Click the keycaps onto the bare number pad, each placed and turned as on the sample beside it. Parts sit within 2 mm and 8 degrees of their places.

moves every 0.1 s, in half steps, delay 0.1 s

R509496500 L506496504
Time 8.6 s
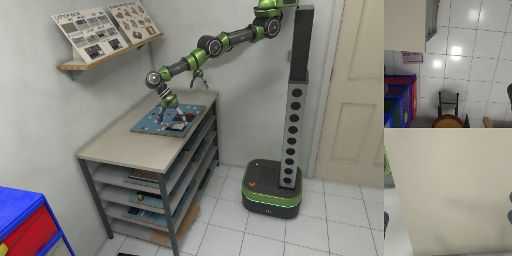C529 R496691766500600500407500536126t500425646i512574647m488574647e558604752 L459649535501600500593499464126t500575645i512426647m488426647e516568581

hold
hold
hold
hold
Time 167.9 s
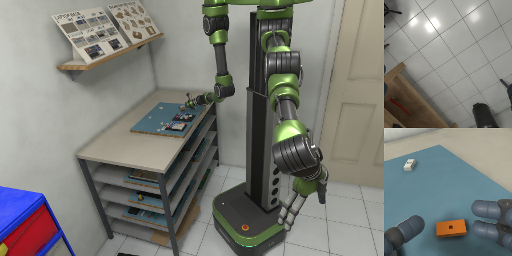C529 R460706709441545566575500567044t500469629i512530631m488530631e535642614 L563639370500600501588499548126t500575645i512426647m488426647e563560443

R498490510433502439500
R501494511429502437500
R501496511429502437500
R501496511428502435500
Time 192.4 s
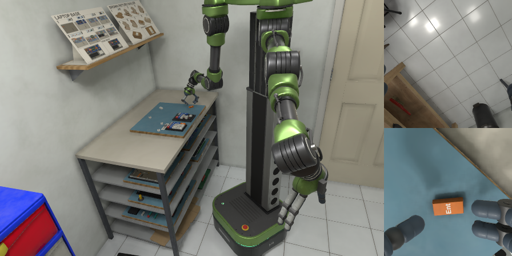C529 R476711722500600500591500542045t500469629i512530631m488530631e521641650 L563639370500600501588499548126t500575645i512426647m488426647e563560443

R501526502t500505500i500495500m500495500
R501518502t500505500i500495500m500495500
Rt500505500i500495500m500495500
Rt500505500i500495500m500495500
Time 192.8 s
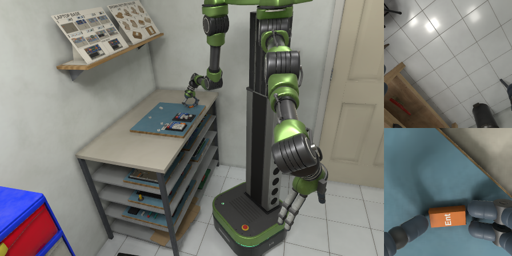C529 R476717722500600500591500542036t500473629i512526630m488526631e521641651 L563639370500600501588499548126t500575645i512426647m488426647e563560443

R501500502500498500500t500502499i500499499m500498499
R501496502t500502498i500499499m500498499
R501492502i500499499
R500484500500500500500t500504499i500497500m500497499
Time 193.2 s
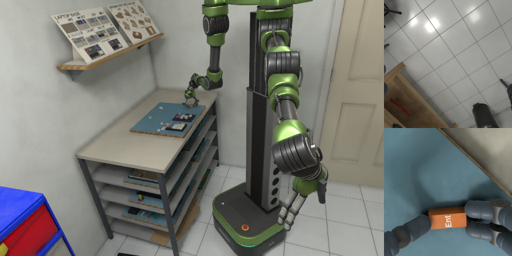C529 R476717722500600500591500542032t500475629i512524630m488524631e521641651 L563639370500600501588499548126t500575645i512426647m488426647e563560443

R500468496500504500500
R500454487500510500500
R501452462500522500500i500497499
R501460433500538500500
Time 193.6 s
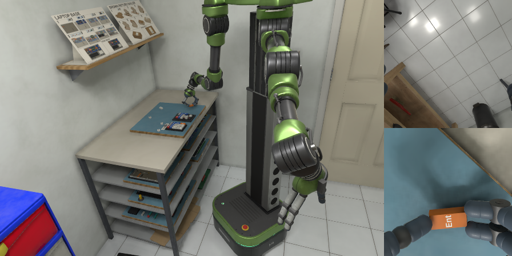C529 R476712721500600500592500540030t500476629i512524631m488524631e522642647 L563639370500600501588499548126t500575645i512426647m488426647e563560443

R500476395498556501500
R500488369498572501500
R500496349498582501500
R500498346500586500500
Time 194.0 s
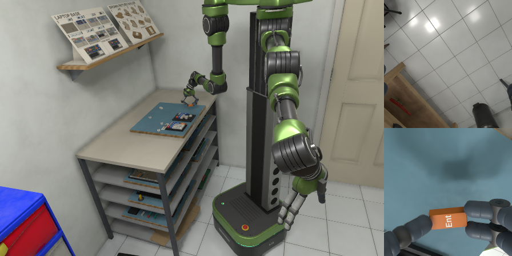C529 R476708707501600500599499516030t500476629i512524631m488524631e527644632 L563639370500600501588499548126t500575645i512426647m488426647e563560443

R499502362501576502500
R500508391501562502500
R498508432500540504500
hold
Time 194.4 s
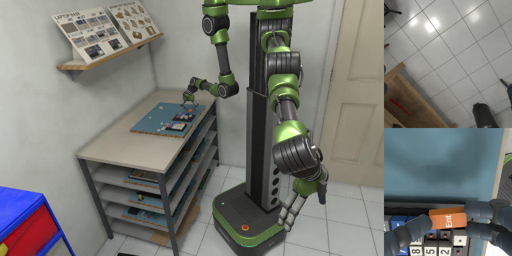C529 R475708684501600500596499474030t500476629i512524631m488524631e542640612 L563639370500600501588499548126t500575645i512426647m488426647e563560443

hold
hold
hold
hold
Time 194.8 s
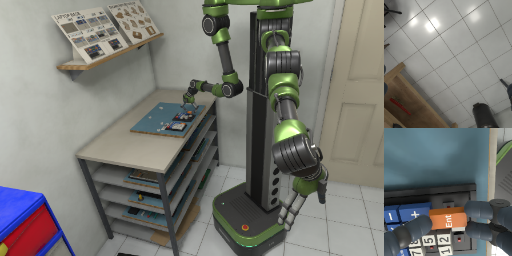C529 R475709680499600500594501465030t500476629i512524631m488524631e546639609 L563639370500600501588499548126t500575645i512426647m488426647e563560443

R503500501
hold
R503502501499500498500
R503502501
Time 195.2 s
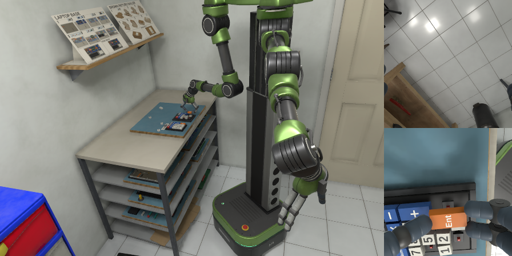C529 R475709680499600500594501465030t500476629i512524631m488524631e546639609 L563639370500600501588499548126t500575645i512426647m488426647e563560443

R503502501
hold
hold
R501506502
R499510503
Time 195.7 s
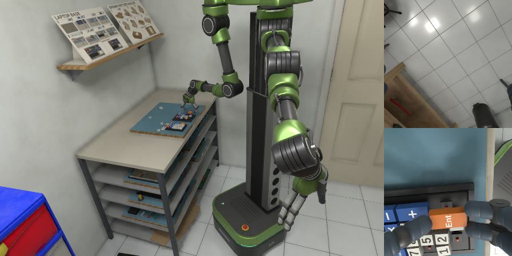C529 R475709680500600500594500465030t500476629i512524631m488524631e546639609 L563639370500600501588499548126t500575645i512426647m488426647e563560443

R499514503
R500514504
R500512504500502500500
Rt500502500i500498499
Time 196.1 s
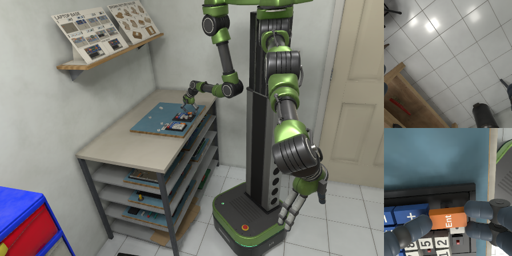C529 R475711680500600500594500465030t500476629i512524631m488524631e546639610 L563639370500600501588499548126t500575645i512426647m488426647e563560443

Rt500501500i500499500m500499500
R501502502500500500500t500499500i500501500m500501500
Rt500497500i500502500m500502500
Rt500496500i500504500m500504500
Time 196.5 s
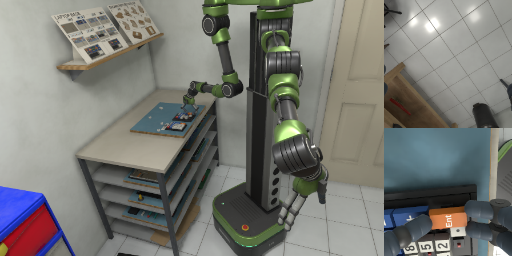C529 R475711680500600500593500464031t500476629i512524631m488524631e546639610 L563639370500600501588499548126t500575645i512426647m488426647e563560443

Rt500495500i500504500m500505500
Rt500493501i500505500
Rt500493501m500503500
Rt500493501
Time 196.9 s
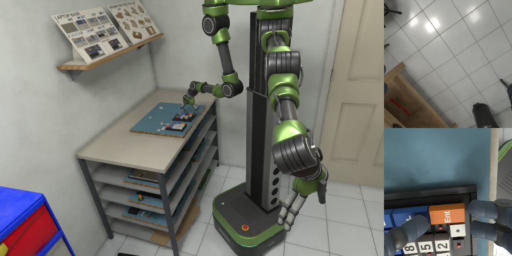C529 R475711680500600500593500464040t500472629i512529631m488529631e546639610 L563639370500600501588499548126t500575645i512426647m488426647e563560443

hold
hold
R505494502497500495500
R511486499494500487500
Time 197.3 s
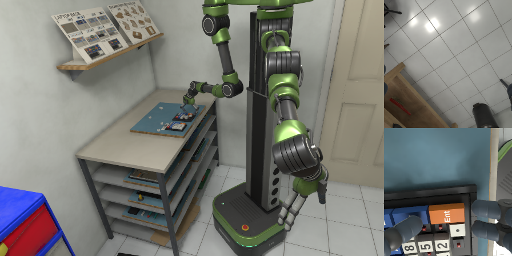C529 R475711680500600500593500464047t500467629i512531631m488530631e546639610 L563639370500600501588499548126t500575645i512426647m488426647e563560443

R528484493493500481500t500499501
R543486488491500478500t500502500
R541496489493500481500t500503500
R528504493
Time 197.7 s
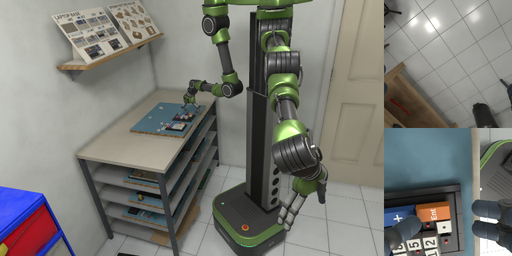C529 R480709678509599496593490465047t500466630i512531631m488530631e546639610 L563639370500600501588499548126t500575645i512426647m488426647e563560443

R513516498
R504524503
R502532504
R504536503
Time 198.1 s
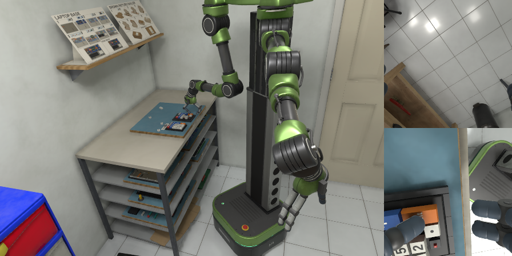C529 R482710677512599495593487465044t500470628i512531631m488530631e546639610 L563639370500600501588499548126t500575645i512426647m488426647e563560443

R505534502
R507528501t500496504
R509508500
R509490500t500499506i500495500m500496500
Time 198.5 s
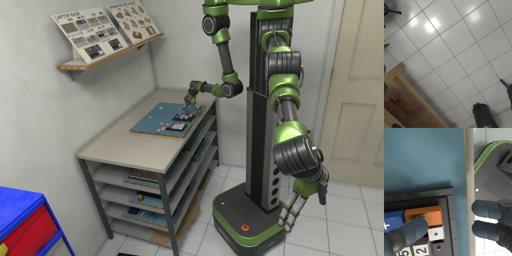C529 R481712678510599496593489465041t500473625i512531631m488530631e546639610 L563639370500600501588499548126t500575645i512426647m488426647e563560443

R503482501497500495500t500501504m500495500
R492480502498496496500i500495500m500495500
R465484506499492498500t500505500i500495500m500495500
R438488510501484502500t500505500i500495500m500495500
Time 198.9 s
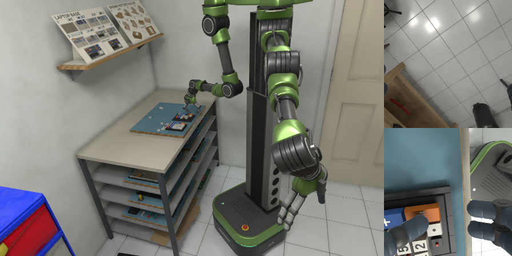C529 R481709678512599495593487466036t500473630i512526631m488526631e546639610 L562638370500600501588499548126t500575645i512426647m488426647e563560443

R404496513502478504500t500503499i500498499m500498499
R377500518501472506500t500502500i500497500m500497500
R359500522501468506500t500502499i500498499m500498499
R351500524499464507500t500500501i500500501m500500501
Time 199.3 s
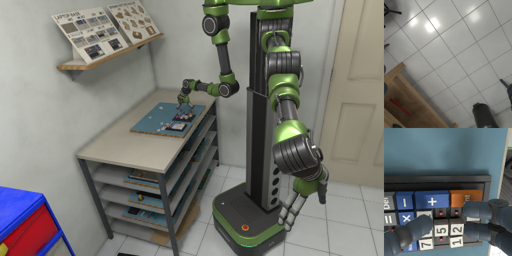C529 R466708679511599498597489477028t500477629i512522631m488522630e542642618 L563639370500600501588499548126t500575645i512426647m488426647e563560443

R350498522499464507500t500501500i500499500m500499500
R350498522500464509500
R352498521500464509500
R352498521500464509500
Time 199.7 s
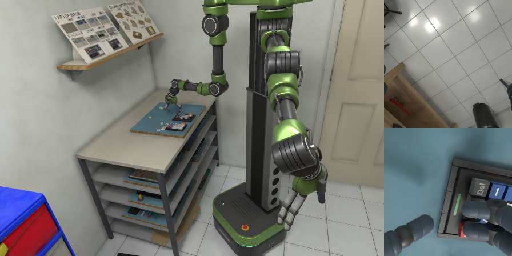C529 R442709683508600500600492496026t500478629i512521631m488521631e527644632 L563639370500600501588499548126t500575645i512426647m488426647e563560443

R352498521500464509500
R350498522497464508500
R350498522497466508500
R355500522497466508500
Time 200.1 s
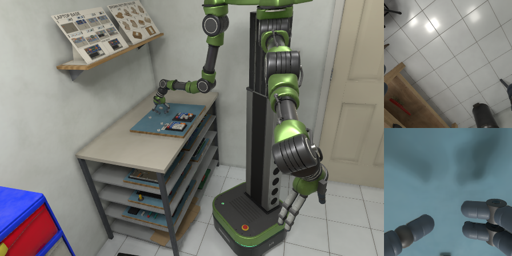C529 R418709686504600501599495516026t500478629i512521631m488521631e509641643 L563639370500600501588499548126t500575645i512426647m488426647e564560443

R374510519499470507500
R399518516499476507500
R436518509498484505500
hold
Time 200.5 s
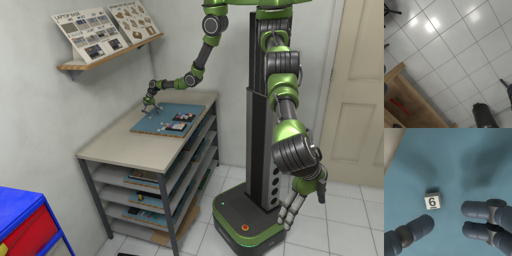C529 R398710689501600500595499532026t500478629i512521631m488521631e489632654 L562639370500600501588499548126t500575645i512426647m488426647e564560443

R490504503
hold
hold
hold
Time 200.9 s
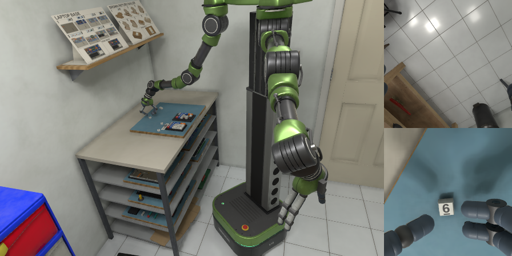C529 R396711690500600500594500534026t500478629i512521631m488521631e484629656 L563639370500600501588499548126t500575645i512426647m488426647e564560443

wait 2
R499500503
hold
R499498503
hold
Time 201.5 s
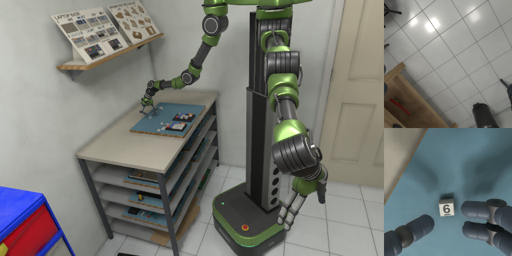C529 R396711690500600500594500534026t500478629i512521631m488521631e484629656 L563639370500600501588499548126t500575645i512426647m488426647e564560443

hold
R501512502
R500522500
R502528499
R502528499t500504500i500496500m500496500
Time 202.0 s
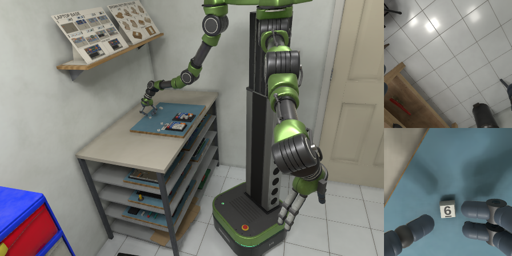C529 R395713690500600500594500534026t500478629i512521631m488521631e483628657 L563639370500600501588499548126t500575645i512426647m488426647e564560443

R501522502t500505500i500495500m500495500
R501514502i500495500m500495500
Rt500505500i500495500m500495500
Rt500503500i500498500m500498500
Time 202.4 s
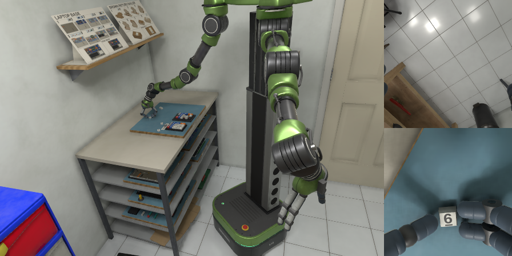C529 R395717690500600500594500534017t500482629i512517631m488517631e481627658 L563639370500600501588499548126t500575645i512426647m488426647e564560443

Rt500502499i500498499m500498499
R503496501t500503499i500498499m500498499
R503492501i500497499m500497499
R503484501
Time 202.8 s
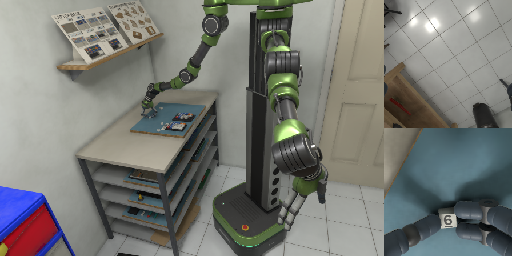C529 R395717690500600500594500534012t500485629i512514630m488514630e481627658 L563639370500600501588499548126t500575645i512426647m488426647e564560443

R505468502500498500500t500502499
R515452499500494500500
R537450498500486500500
R564460491500478500500
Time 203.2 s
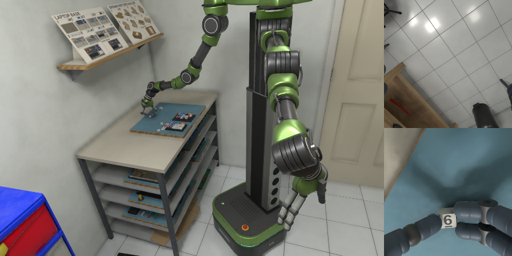C529 R396713690500600500594500535011t500486629i512514631m488514630e484629656 L563639370500600501588499548126t500575645i512426647m488426647e564560443

R596476487500468500500
R621488483500460500500
R637496480500454500500
R641498480500452500500
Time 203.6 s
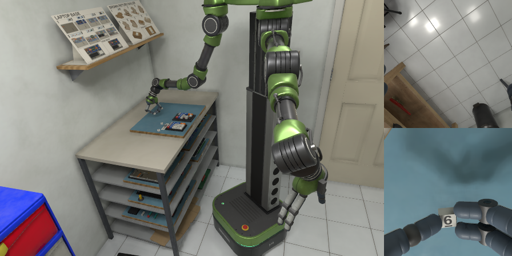C529 R408708688500600500587500548011t500486629i512514631m488514630e496636652 L563639370500600501588499548126t500575645i512426647m488426647e564560443

R643500479499450498500
R644500481499450498500
R646500480499450498500
R646500480499450498500
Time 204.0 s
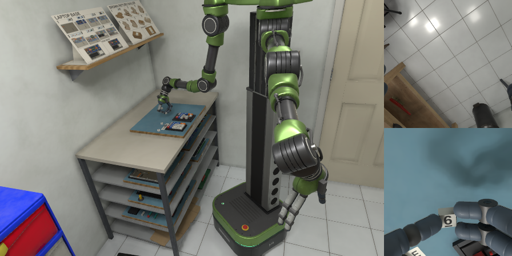C529 R431707684499600500572500570011t500486629i512514631m488514630e511641644 L563639370500600501588499548126t500575645i512426647m488426647e564560443

R646502480499450498500
R641502480499450498500
R624508481499456498500
R600512487499464498500
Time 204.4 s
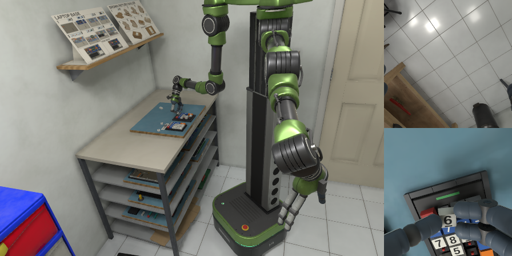C529 R454707680499600500550500587011t500486629i512514631m488514630e524643635 L563639370500600501588499548126t500575645i512426647m488426647e563560443

R565512493
R535508499499488498500
hold
R504502503
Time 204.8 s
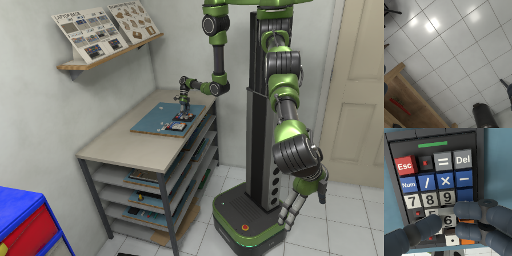C529 R466709678499600500536500593011t500486629i512514631m488514630e529644630 L563639370500600501588499548126t500575645i512426647m488426647e563560443

hold
hold
R502504504500496500500
R502510504500494500500
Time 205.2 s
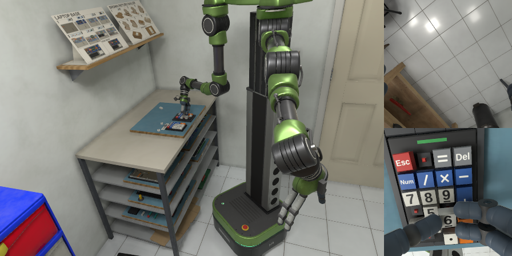C529 R467709678500600500535500594011t500486629i512514631m488514630e529644630 L563639370500600501588499548126t500575645i512426647m488426647e563560443

R502512504500492500500
R502512504
R500510504
hold
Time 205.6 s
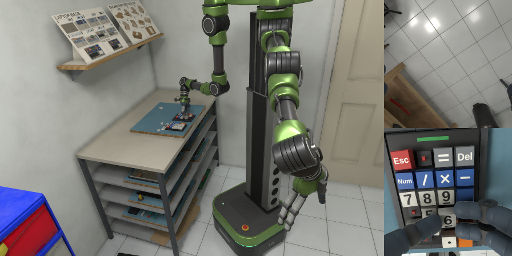C529 R467711678500600500532500595011t500486629i512514631m488514630e528644631 L563639370500600501588499548126t500575645i512426647m488426647e563560443

Rt500501500i500499500m500499500
Rt500499500i500501500m500501500
Rt500498500i500502500m500502500
R501500502t500496500i500504500m500504500
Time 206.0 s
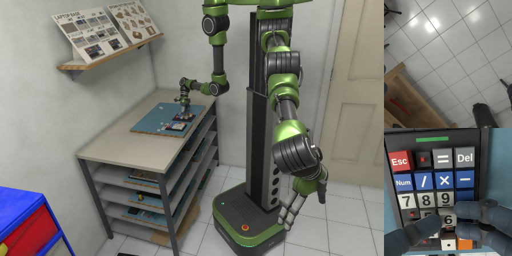C529 R467711678500600500532500595012t500485629i512514631m488514631e528644631 L563639370500600501588499548126t500575645i512426647m488426647e563560443

Rt500494500i500506500m500506500
hold
Rm500504500
Rt500498501
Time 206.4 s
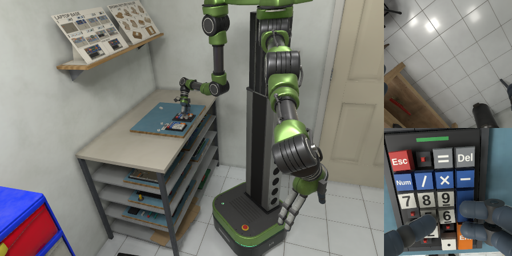C529 R467711678500600500532500595023t500480629i512520631m488519631e528644631 L563639370500600501588499548126t500575645i512426647m488426647e563560443

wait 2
R502494504505500497500
R502488508512500497500
R505486520519500493500
R510490529523500493500
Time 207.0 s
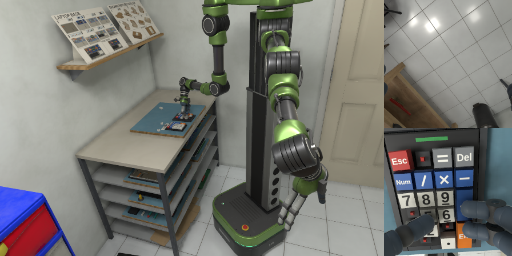C529 R467710678501600502532497595025t500478630i512521631m488521631e529644630 L563639370500600501588499548126t500575645i512426647m488426647e563560443

R509500527
R507508519
R503518510504500498500
R503524505
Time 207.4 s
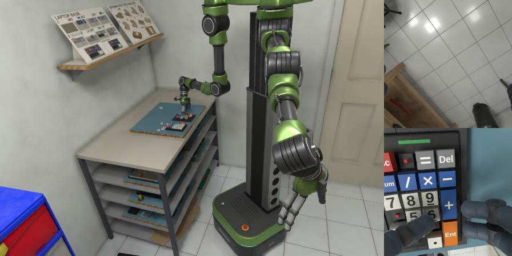C529 R468710682504599512531487594026t500478630i512521631m488521631e530644630 L563639370500600501588499548126t500575645i512426647m488426647e563560443

R501530502
R502536504
R503534505
R504526507t500496504
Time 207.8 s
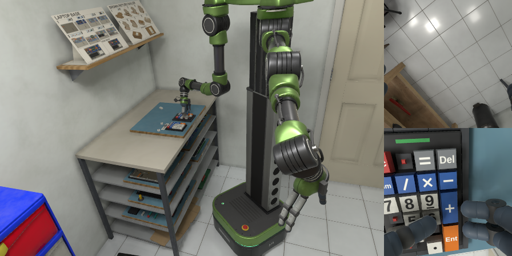C529 R468712682504599513531487594023t500481626i512521631m488521631e529643630 L563639370500600501588499548126t500575645i512426647m488426647e563560443

R503508510t500494506
R503488510t500493508
R498478505t500492508
R491476495502496499500t500493507
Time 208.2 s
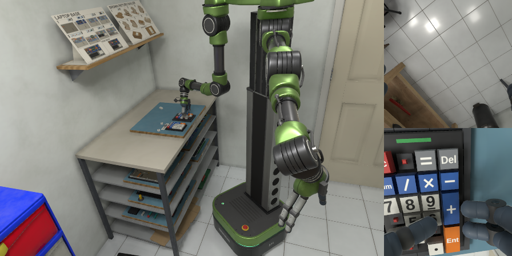C529 R468711682504599512531487594023t500480627i512521631m488521631e529644630 L563639370500600501588499548126t500575645i512426647m488426647e563559443

R472482474500488500500t500495504
R451488450496480502500t500499500
R426494425494470501500t500503497
R404498409492462502500t500504497
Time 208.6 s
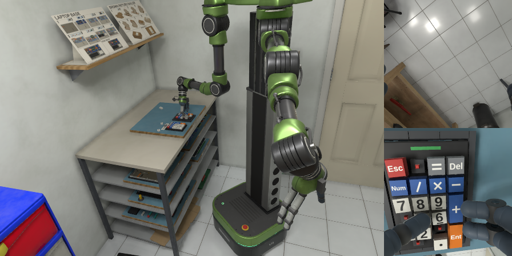C529 R464708679504599512527487595030t500474633i512521631m488521631e529644630 L562638371500600501588499548126t500575645i512426647m488426647e563560443

R390500398490458503500
R386500393489456501500t500502499
R383500393489454501500t500501499
R384500390489452501500
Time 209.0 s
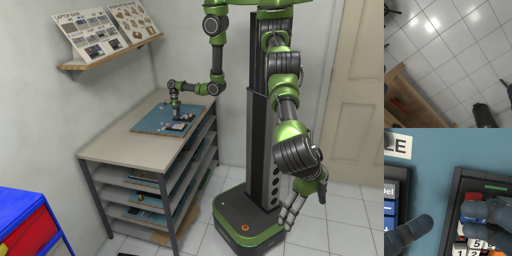C529 R448708664501600509506491599026t500477630i512521631m488521631e523643634 L563639370500600501588499548126t500575645i512426647m488426647e563560443

R383498388487452502500
R384500390488454499500
R397510403488460499500
R417520422491468500500
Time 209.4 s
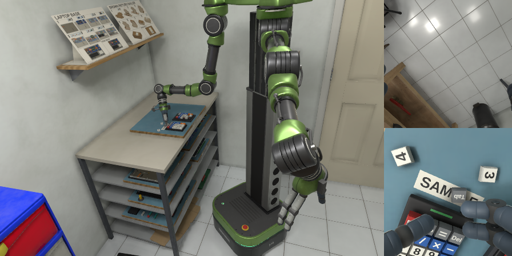C529 R430708647500600504480496598026t500478629i512521631m488521631e508641637 L563639370500600501588499548126t500575645i512426647m488426647e563560443

R449518451494480501500
R475510477
R492504493498496501500
hold
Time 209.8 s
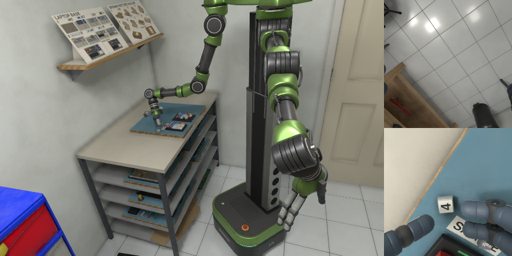C529 R419711636500600500466500594026t500478629i512521631m488521631e496638638 L562639370500600501588499548126t500575645i512426647m488426647e564560443

R501500502
hold
R499502503
R501512502
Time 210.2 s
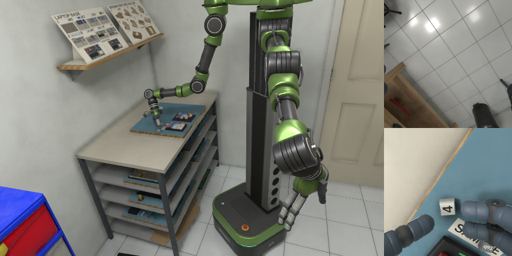C529 R419711636500600500466500594026t500478629i512521631m488521631e496638638 L563639370500600501588499548126t500575645i512426647m488426647e564560443

R503522501
R504528503
R504528503t500504500i500495500m500496500
R501522502t500505500m500495500
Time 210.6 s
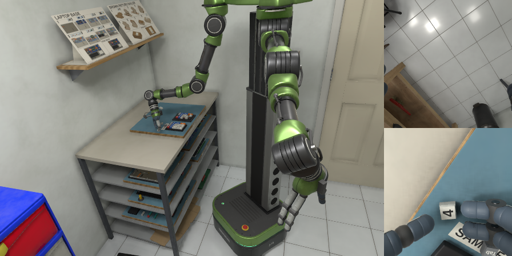C529 R419714636500600500466500594026t500478629i512521631m488521631e495638638 L563639370500600501588499548126t500575645i512426647m488426647e564560443

R501516502t500505500i500495500m500495500
Rt500505500i500494500m500495500
Rt500502500i500498500m500498500
R499498503t500502499i500498499m500498499
